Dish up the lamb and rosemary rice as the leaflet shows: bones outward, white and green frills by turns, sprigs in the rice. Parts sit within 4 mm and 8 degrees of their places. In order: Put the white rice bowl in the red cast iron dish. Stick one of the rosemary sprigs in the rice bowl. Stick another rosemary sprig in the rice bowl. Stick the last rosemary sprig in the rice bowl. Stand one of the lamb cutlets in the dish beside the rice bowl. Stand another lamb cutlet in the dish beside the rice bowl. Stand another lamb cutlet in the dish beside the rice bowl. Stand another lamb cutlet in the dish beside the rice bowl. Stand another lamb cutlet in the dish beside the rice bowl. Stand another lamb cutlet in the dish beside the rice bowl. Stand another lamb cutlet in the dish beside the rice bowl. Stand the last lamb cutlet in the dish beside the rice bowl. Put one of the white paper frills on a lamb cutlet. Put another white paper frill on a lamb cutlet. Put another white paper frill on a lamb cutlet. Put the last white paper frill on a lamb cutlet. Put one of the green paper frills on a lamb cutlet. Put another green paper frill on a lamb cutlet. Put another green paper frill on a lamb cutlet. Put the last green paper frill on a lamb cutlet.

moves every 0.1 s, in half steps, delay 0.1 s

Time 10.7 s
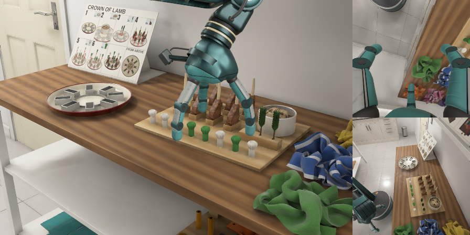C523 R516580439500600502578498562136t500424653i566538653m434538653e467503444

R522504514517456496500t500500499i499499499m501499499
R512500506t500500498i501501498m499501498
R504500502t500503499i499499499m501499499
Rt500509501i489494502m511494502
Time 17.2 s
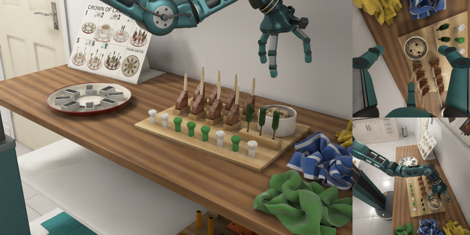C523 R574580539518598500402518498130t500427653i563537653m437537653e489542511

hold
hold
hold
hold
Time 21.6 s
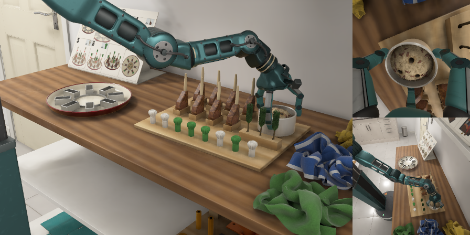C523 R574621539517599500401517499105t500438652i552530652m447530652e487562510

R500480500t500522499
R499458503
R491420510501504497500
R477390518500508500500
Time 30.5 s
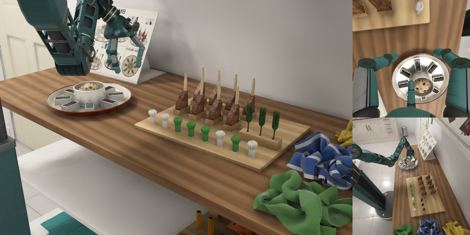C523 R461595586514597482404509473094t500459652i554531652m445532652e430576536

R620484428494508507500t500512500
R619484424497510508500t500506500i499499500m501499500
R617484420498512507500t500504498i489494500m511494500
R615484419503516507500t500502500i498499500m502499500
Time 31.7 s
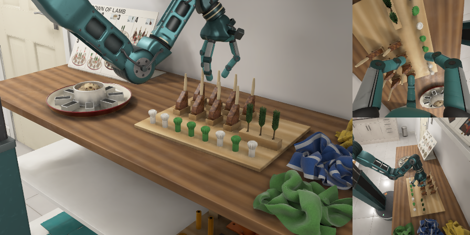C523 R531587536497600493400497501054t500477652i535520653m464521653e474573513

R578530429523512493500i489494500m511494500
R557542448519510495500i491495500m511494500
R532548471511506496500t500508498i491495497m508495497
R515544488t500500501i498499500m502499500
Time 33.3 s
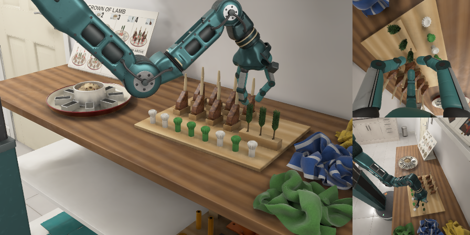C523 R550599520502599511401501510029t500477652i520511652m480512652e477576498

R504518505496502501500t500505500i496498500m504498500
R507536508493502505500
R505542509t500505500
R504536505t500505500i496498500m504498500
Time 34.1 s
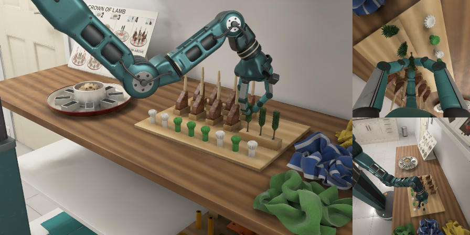C523 R551607522500600508401499511014t500487653i513508653m486508652e476577499

R500500500t500503498i495497497m505497497
Rt500507496i490494494m511494494
Rt500511494i487492492m515492491
Rt500510495m513492492
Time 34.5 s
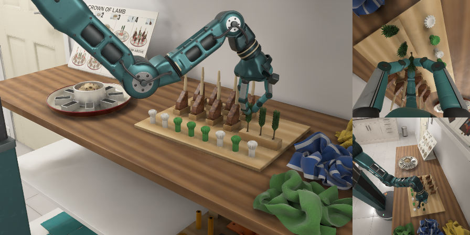C523 R551607522500600508401499511011t500488652i512507652m487508652e476577499

hold
R500490500
R500480500
R500464500
R498452501
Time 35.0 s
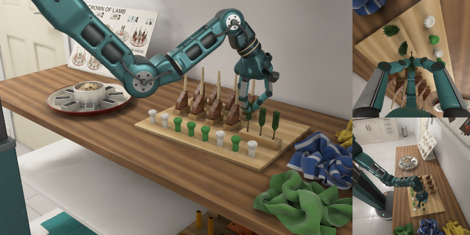C523 R551605522500600508401499511010t500488652i512507652m487507652e477576499

R500444500
R500446500
R500456500
R500470500
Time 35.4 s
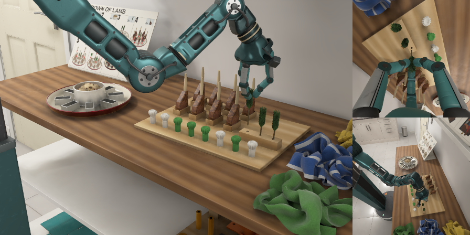C523 R550595521500600508401499511010t500488652i512507652m487507652e480573500

R500486500
R500494500
hold
hold
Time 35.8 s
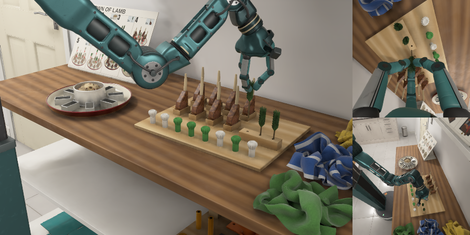C523 R550591521500600508401499511010t500488652i512507652m487507652e482571501

R487500511498496501500
R470498527496492500500
R445496547492484501500
R424494564490480502500
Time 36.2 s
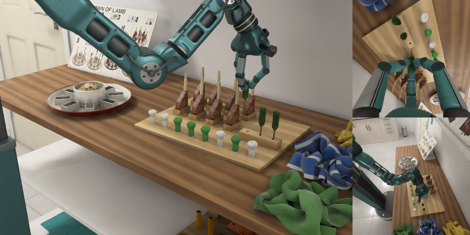C523 R547590525500600506400499507010t500488652i512507652m487507652e481572502

R408492578492476501500
R396492587494472502500
R392490587494470502500
R391490585496468501500
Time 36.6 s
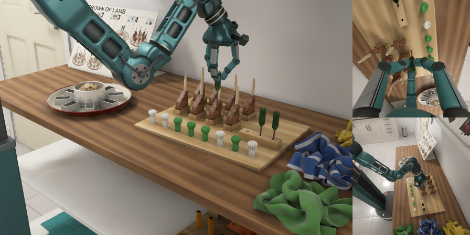C523 R527589541499600500401499489010t500488652i512507652m487507652e472576510

R391490585498468501500
R389490584500466500500
R388490582501464497500i488494493
R387490580503464497500
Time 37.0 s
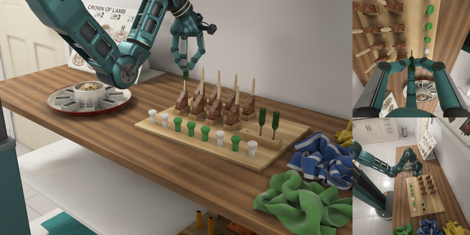C523 R505587558500600499406499466010t500488652i512507652m487507652e461578519

R387488578504464499500
R385488574504462499500i488495493m513492492
R384488573504464499500i488495494
R384486571504466499500
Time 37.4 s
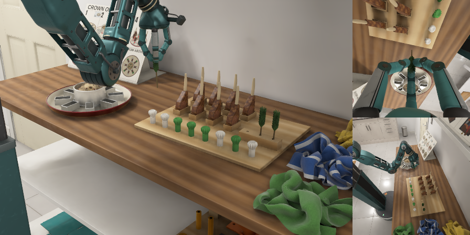C523 R481584574503600501418503443010t500488652i512507651m487507652e449580526

R380486568504468499500i488495494
R377486565503470501500i488495494
R376488561501476502500i488495493
R374490557500480504500i488495493
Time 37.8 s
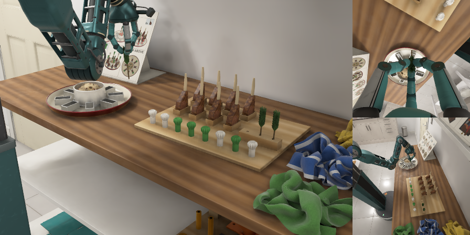C523 R457582588503600503432505426010t500488652i512507652m487507652e437578533

R376500552498484505500i488495494
R382510545498488505500i488495494
R404526535498492505500i488495494
R430540525i488495494
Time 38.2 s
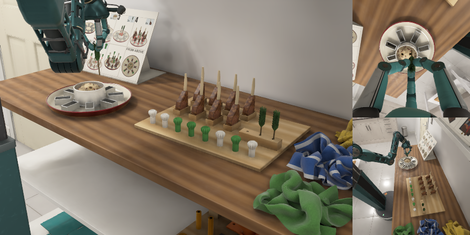C523 R432582598501600501440502420010t500488652i512507651m487507652e424574538

R462546513i488495494
R482542505i488495494
R496526501i488495494
R500510500i488495494
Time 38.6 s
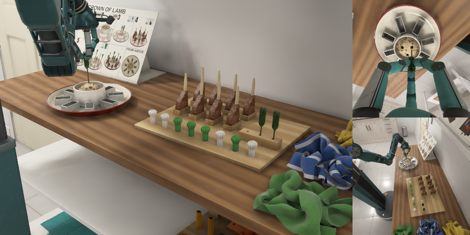C523 R424591600500600501441500419010t500488652i512507651m487507652e419576536

Ri488495494
Ri488495494
R502500499i488495494
R506502498i488495494
R510504498i488495494m513492492
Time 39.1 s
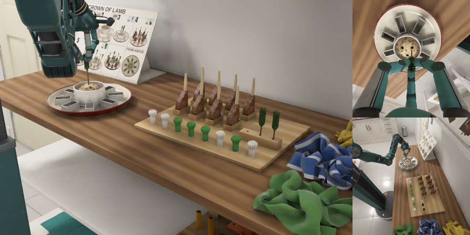C523 R424591600499600501441501419010t500488652i512507651m487507652e419577535

R512504498498500501500i488495494m513492492
R507506497i488495494m513492492
R502510499i488495494m513492492
R500512500i488495494m513492492
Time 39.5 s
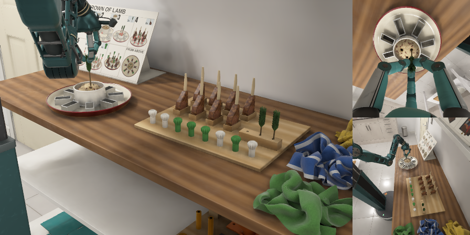C523 R426592600499600500441500419010t500488652i512507652m487507652e420577535

R500512500i488495494m513492492
R500512500i488495494m513492492
R498512501t499509496i488495494m513492492
R496512501i488495494m513492492
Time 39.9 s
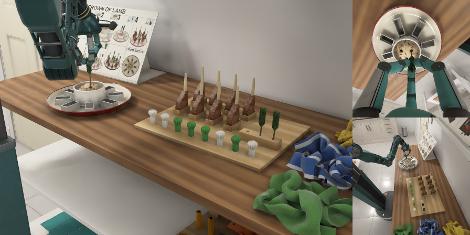C523 R426595600499600500441500419010t500488652i512507652m487507652e420578534

R494512502i488495494m513492492
R494510502i488495494m513492492
R494510502t499509495i488495494m513492492
R496510501t499509495i488496494m513492492
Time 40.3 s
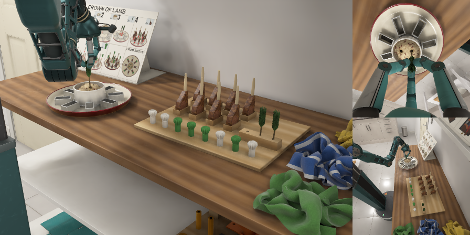C523 R425597600499600500441500419010t500489652i512507652m487507652e420579533

R498512501i488496494m513492492
R498512501t499508496i488496494m513492492
R498512501t499508496i488496494m513492492
R500512500t499508496i488496494m513492492
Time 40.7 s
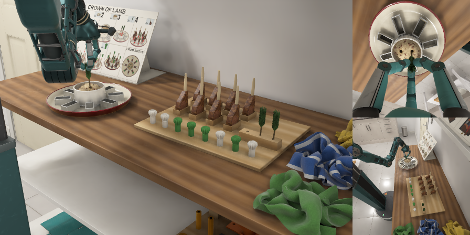C523 R425600601499600500441500419010t500489652i512507651m487507652e420580532

R500512500t499508496i488496494m513492492
R500510500t499508496i488496494m513492492
R500506500t499508496i488496494m513492492
Rt499508496i488496494m513492492
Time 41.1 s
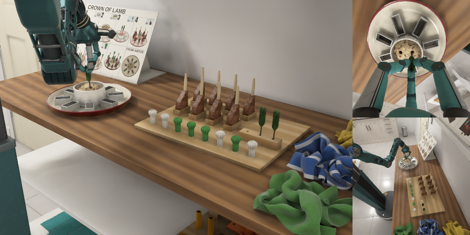C523 R424602601499600500441500419010t500489652i512507651m487507652e420580531

Rt499508496i488496494m514492492
Rt499508496i488496494
Rt500505498i493498497m508495496
Rt500501500i499500500m501499500
Rt500499500i501500500m499500500
Rt500498500i501501500m499501500
Rt500498499i502501499m499501499
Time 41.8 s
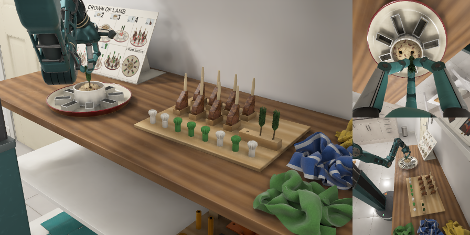C523 R424602601499600501441500419012t500488652i512507652m486508652e420580531

Rt500497500i502501500m498501500
Rt500497500i503502500m497502500
Rt500496500
Rt500496500i502501501m499501500
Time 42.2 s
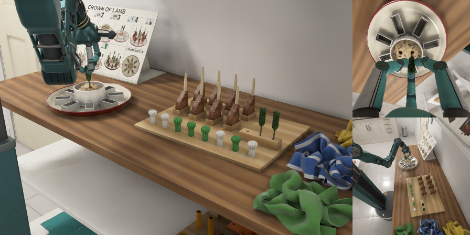C523 R424602601499600500441500419017t500484652i515508651m484509652e420581531

Ri502501501
hold
hold
R500482500t500497500i503502500m498501500
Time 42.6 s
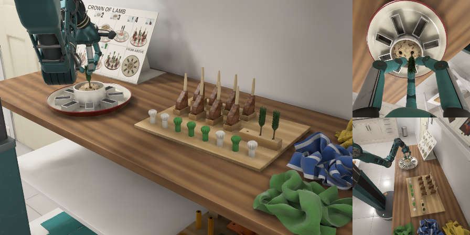C523 R424602601499600500441500419023t500481652i517510652m483510652e420581531

R502462499
R511446496m498501500
R526442490499504498500
R557442476498508494500
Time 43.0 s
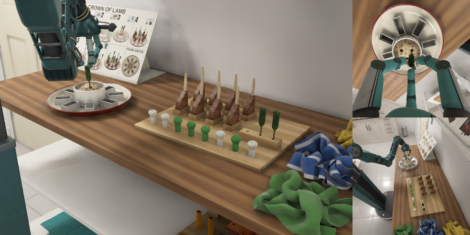C523 R426594600499600501441500419028t500478652i520511652m481511652e420579533

R588450462496514491500
R614464452496518491500
R625478445496522489500
R631488439494524490500
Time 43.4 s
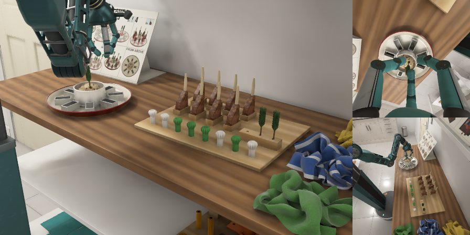C523 R445585592505600499433502426029t500478652i520511652m481511652e426577536

R628492438494528490500
R627496436495530491500
R627498434495532491500
R627500429493534494500
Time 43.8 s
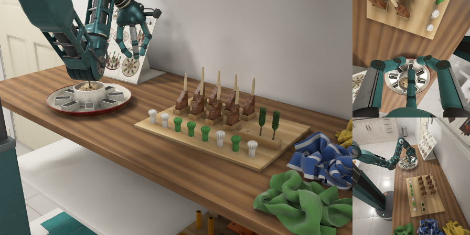C523 R471584579510599494420505441029t500478652i520511652m481511652e438578532

R624500426492538497500
R620498423494540500500
R620498422496540501500
R619498420498540501500
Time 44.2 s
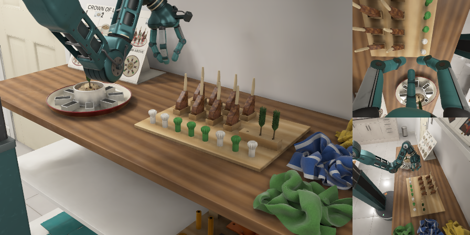C523 R496584564508599487407503464029t500478652i520511652m481511652e451577528

R618498416499542503500
R615498415501542504500
R614500413503540503500
R614502411507540502500
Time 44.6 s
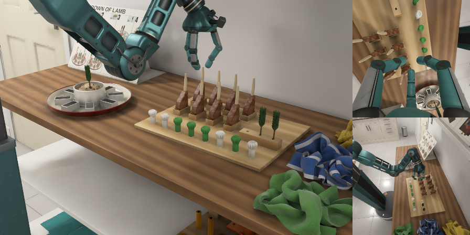C523 R520583546501599486400500493029t500478652i520511652m481511652e466574522

R613504409509538501500
R610506408513538499500
R610510408515536499500
R608518407518534497500
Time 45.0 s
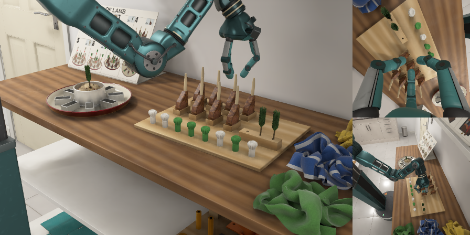C523 R543585528496600493402498520029t500478652i520512652m481511652e480568512

R602528409520532497500
R584540424519528495500
R564548443515522494500
R537552468509512495500
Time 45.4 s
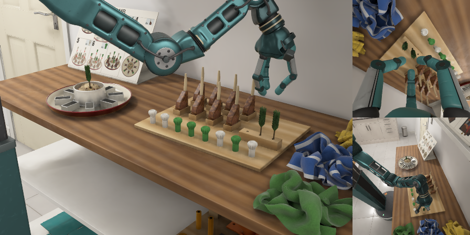C523 R562591511498600507408495540029t500478652i520512652m481511652e490563500

R517546489505506496500
R504530500
hold
hold
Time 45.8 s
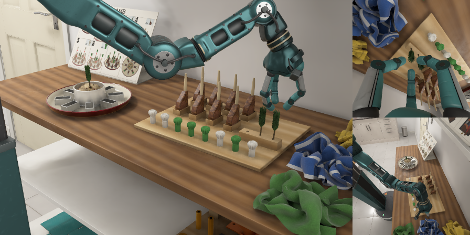C523 R566599508500599510410495544029t500478652i520512652m481511652e490564496

hold
R498518501t500504500i496498500m504498500
R496534501497498499500
R496542501i496498500m504498500
R500534500t500504500i496498500m504498500
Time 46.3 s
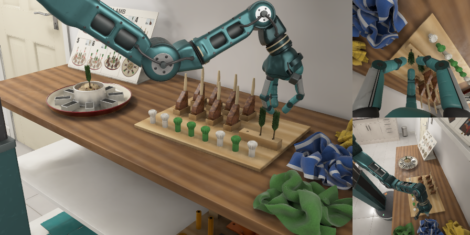C523 R566602508500600510410496543023t500480652i518510652m483510652e489565496

R500522500i496498500m504498500
R500508500t500504500i496498500m504498500
Rt500504501i496498500m504498500
Ri496497500m504498500
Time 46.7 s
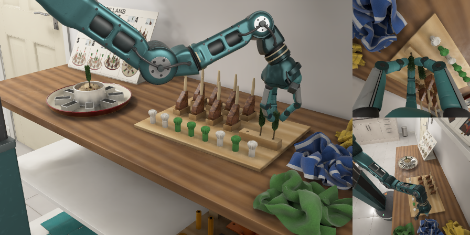C523 R566607508500600509410496543014t500484652i514508653m487508652e488567496

Rt500501499i497498498m503498498
Rt500505496i492495495m508495495
Rt500509494i487492492m513493492
Rt500510495i487492492m513493492
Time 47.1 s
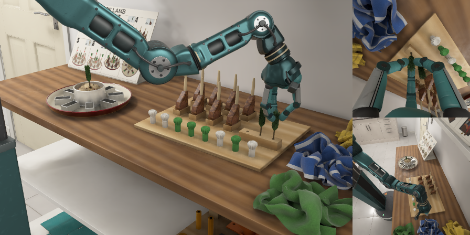C523 R566607508500600509410496543012t500485652i512507652m488507652e488567496

hold
R500490500
R500480500m512493493
R500462500
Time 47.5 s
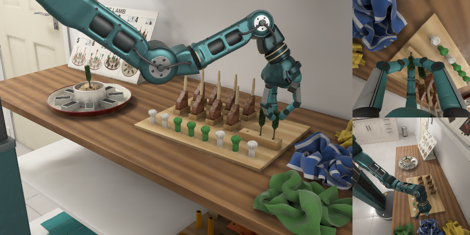C523 R566606508500600509410496543010t500486651i512507652m489506652e488567496

R500452500
R500444500
R500446500
R500456500
